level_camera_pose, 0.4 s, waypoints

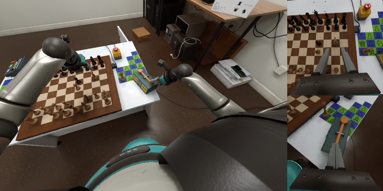R 53 465 390, -51 75 42, 64 0 77, 0. L -321 374 400, -21 83 51, 93 0 38, 38. Camera 546, 0 85 52, 100 0 0
R513616348449575542564500577000 L420593350479583551593500538038

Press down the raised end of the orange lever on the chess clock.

R522596340449575543564499577053
